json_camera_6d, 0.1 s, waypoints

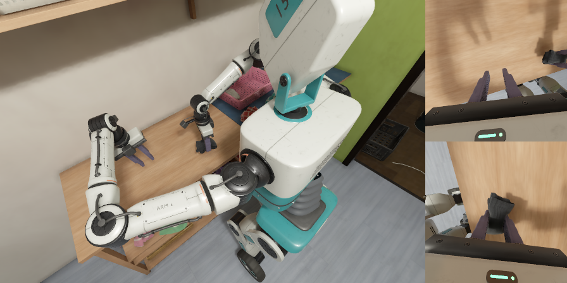R -29 22 943, 9 65 75, -36 -68 64, 34. L -277 77 796, 22 49 84, 81 -57 12, 35. Base. Camera 773, -9 -66 -75
{"right": {"position": [-0.029, 0.022, 0.943], "rotation": [-0.928, 0.329, -0.177, -0.363, -0.680, 0.637], "gripper": 0.034}, "left": {"position": [-0.277, 0.077, 0.796], "rotation": [-0.540, -0.659, 0.523, 0.813, -0.569, 0.122], "gripper": 0.035}, "base": [0.000, 0.000, 0.000]}

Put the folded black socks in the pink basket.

{"right": {"position": [-0.019, -0.010, 0.935], "rotation": [-0.922, 0.339, -0.186, -0.376, -0.677, 0.633], "gripper": 0.033}, "left": {"position": [-0.277, 0.077, 0.796], "rotation": [-0.536, -0.664, 0.522, 0.815, -0.569, 0.112], "gripper": 0.035}, "base": [0.000, 0.000, 0.000]}
